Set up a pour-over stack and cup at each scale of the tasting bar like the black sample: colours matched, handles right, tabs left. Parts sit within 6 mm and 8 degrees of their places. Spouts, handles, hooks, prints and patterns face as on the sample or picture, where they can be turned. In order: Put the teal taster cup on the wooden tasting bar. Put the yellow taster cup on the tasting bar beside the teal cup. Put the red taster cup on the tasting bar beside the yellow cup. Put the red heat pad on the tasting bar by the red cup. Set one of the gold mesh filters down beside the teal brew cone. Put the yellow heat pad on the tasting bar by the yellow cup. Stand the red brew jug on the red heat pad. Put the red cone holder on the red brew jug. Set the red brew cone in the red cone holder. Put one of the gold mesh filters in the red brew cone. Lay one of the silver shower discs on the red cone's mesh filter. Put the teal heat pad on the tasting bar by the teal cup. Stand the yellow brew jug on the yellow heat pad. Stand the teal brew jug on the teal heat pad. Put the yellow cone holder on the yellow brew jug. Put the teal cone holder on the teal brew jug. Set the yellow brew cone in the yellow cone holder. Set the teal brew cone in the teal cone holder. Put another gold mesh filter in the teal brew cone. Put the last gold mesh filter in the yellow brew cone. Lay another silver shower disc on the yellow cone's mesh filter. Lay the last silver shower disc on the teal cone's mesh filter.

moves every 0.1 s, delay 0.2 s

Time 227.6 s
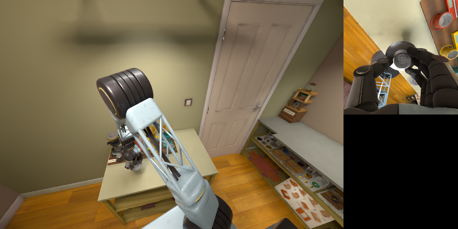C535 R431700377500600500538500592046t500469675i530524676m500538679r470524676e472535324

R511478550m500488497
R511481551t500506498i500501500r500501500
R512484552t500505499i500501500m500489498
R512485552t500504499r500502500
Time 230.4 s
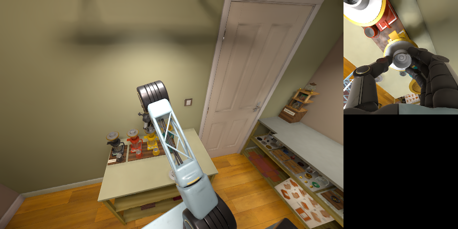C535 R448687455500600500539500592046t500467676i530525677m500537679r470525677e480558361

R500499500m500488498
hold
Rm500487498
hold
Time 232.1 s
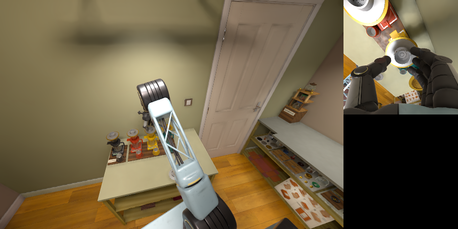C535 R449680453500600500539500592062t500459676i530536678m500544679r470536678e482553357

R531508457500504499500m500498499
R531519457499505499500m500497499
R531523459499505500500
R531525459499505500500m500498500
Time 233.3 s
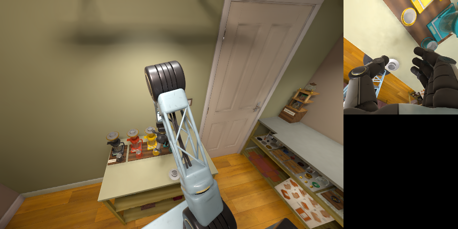C535 R486703403500600500556500583062t500456676i530541678m500542678r470541678e495535343

R529530462500505499500
R528532463499505499500
R526534463499505500500
R525537468500505500500
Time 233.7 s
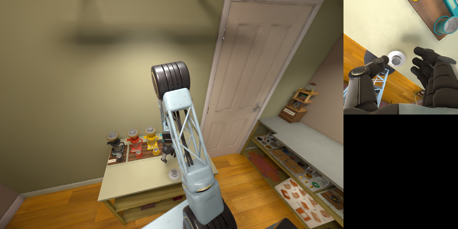C535 R497715388500600500562500579062t500456676i530541678m500542678r470541678e500537349

R522537472500505500500
R514533481500504500500
R507526489
R502515497500501500500
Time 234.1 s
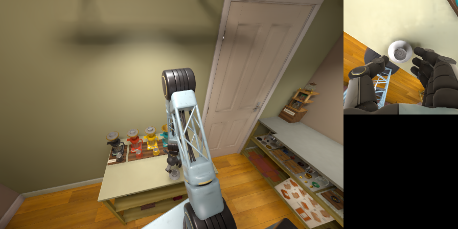C535 R506730376500600500567500574062t500456676i530541678m500542678r470541678e508546362

hold
R500500500
hold
hold
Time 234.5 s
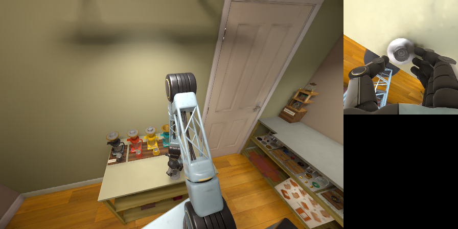C535 R506734375500600500567500574062t500456676i530541678m500542678r470541678e509549366

R499510500
R499519500
R499524501
R500520501
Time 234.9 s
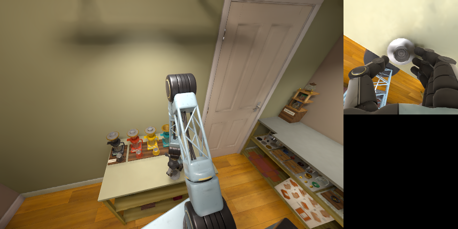C535 R506737375500600500567500574062t500456676i530541678m500542678r470541678e510552369

R500512499
hold
hold
hold
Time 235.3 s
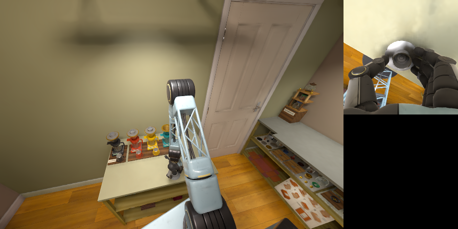C535 R506743375500600500567500574062t500456676i530541678m500542678r470541678e510558373

Rt500504500i500497500m500497500r500496500
Rt500507500i500493500m500493500r500493500
Rt500510500i500490500m500490500r500490500
Rt500505500i500495500m500495500r500495500
Rt500505500i500495500m500502500r500495500
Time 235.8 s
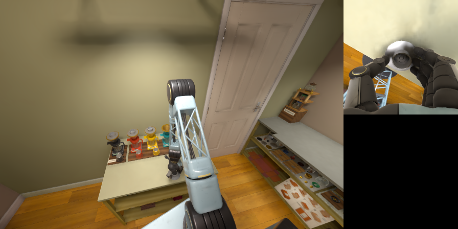C535 R506743375500600500567500574054t500460676i530537678m500538678r470537678e510558373

Rt500503499i500499500m500498500r500499500
Rt500509498i500497499m500494499r500496499
Rt500513496i500495499m500489498r500494498
R500492501t500515496i500494499m500489498r500493498
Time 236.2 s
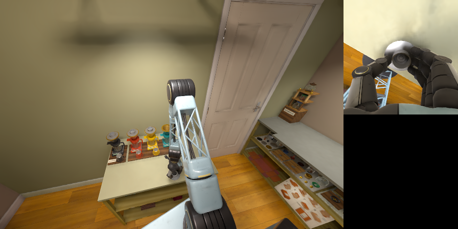C535 R506743375500600500567500574049t500465676i530532678m500537678r470532678e510558373

R500479502t500514496i500494499m500487498r500494499
R499464505t500513497m500485497
R498452509i500497499m500482496r500497499
R497447515i500498500r500498500
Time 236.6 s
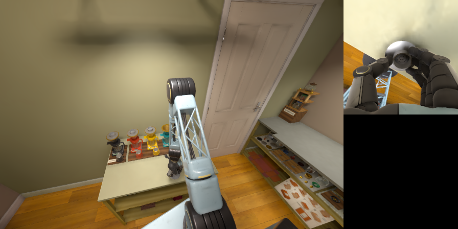C535 R506738376500600500567500574046t500469675i530526677m500538679r470524676e509551367

R495447522t500510498i500499500m500486497
R494451528t500509498r500499500
R493455534t500508498i500501500m500487497
R492459538t500507499i500502501m500488498r500501501
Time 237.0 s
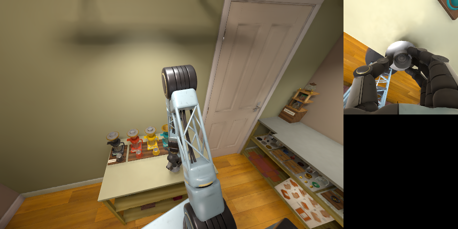C535 R504717383500600500568500574046t500469675i530524676m500538679r470523677e505535348

R492462542t500506499
R491465545500500500500t500505499i500502501r500502501
R491468547t500504499i500502500m500489498
R490471548t500503499m500490498r500502500
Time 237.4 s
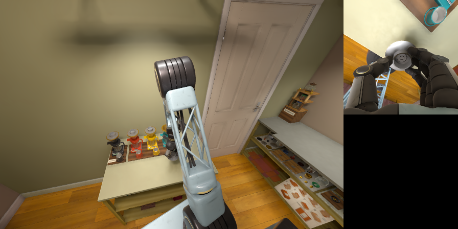C535 R502702396500600500567500574046t500468676i530525677m500538679r470524677e502531341

R490474549i500502500
R490475550m500488498
R490475551t500507499i500499500m500487498r500499500
R490476551t500510498i500498500m500487497r500498499
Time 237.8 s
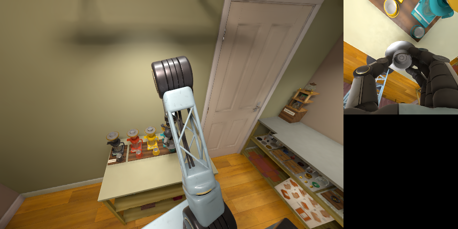C535 R497689418500600500568500574047t500467676i530527677m500537679r470526677e500533343

R489478551t500511497m500487497
R489480552r500498499
R490483554t500509498m500489498r500499500
R490492553t500507499r500500501
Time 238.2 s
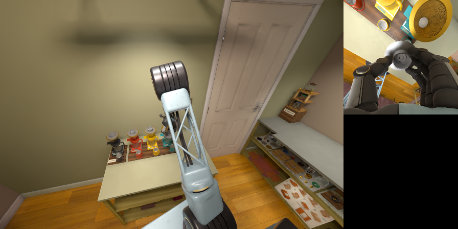C535 R493679439500600500568500574046t500467676i530526677m500537679r470525677e498539350

R490504549
R492515538t500506499i500501500m500489498r500501500
R496522522t500505499m500490498r500501500
R498519508t500504499i500502500r500502500
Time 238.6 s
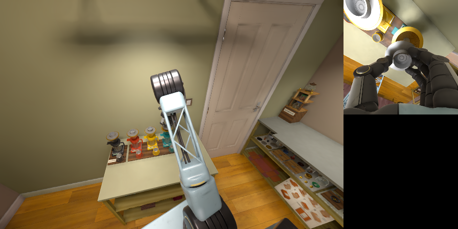C535 R489677460500600499568500574046t500467676i530526677m500537679r470525677e495550362

R499511501t500503499m500491498
R500502500
Rt500505499m500489498
Rt500508498i500499500m500488497r500499500
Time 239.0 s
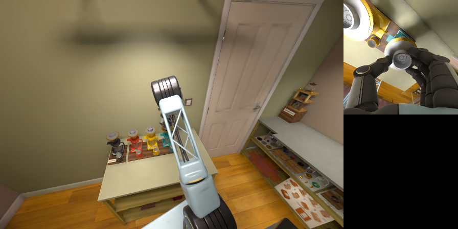C535 R488684464500600500568500574047t500466676i530527677m500537679r470526677e495554365

Rt500511497i500497499m500487497r500498499
R500500499
R500502499t500510498i500498500
R500504499t500509498r500499500
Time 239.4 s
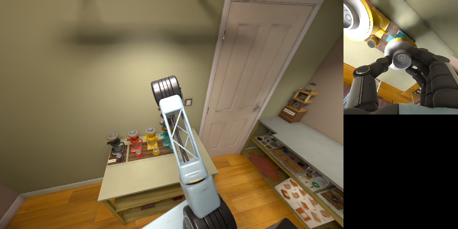C535 R488684464500600500568500574046t500467676i530526676m500536679r470525677e495554365

R500505499
R501505500t500508498m500489498
R501506500i500501500r500501500
R500506500t500507498
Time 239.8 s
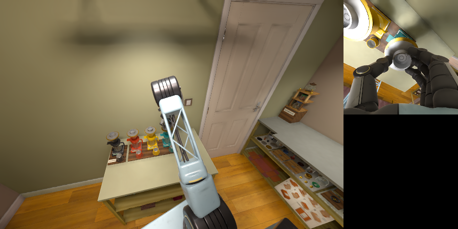C535 R488685463500600500568500574046t500467676i530525677m500537679r470524677e495554365

R500506500t500506499m500489498r500501501
R500505500
R500506500m500487497
R500506499m500489498
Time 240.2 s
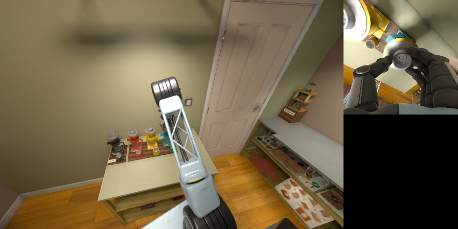C535 R488688463500600500568500574046t500467676i530526677m500537679r470525677e494555366

R500499500i500501500m500490498
hold
hold
hold
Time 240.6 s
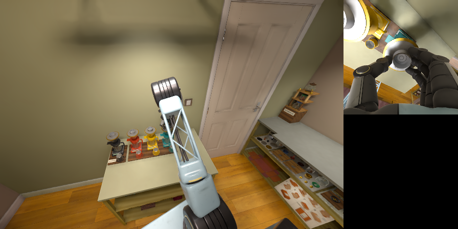C535 R488688463500600500568500574046t500466676i530526677m500536678r470525678e494556366

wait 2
Rt500504499m500494499
R500499499t500501500m500498500
Rt500499500m500501500
Ri500501500r500501500
Rt500499500i500502500m500501500r500502500
R500498500t500499500i500502500
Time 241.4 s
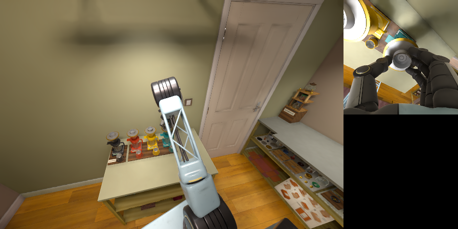C535 R488688463500600500568500574050t500465677i530527677m500538679r470525678e494555366

R501486499t500496500i500504500m500504500r500505500
R503474496t500493499i500509500m500507499r500511500
R511470482t500491499i500513500m500509499r500514500
R520474465t500490500i500514501m500509500r500514501
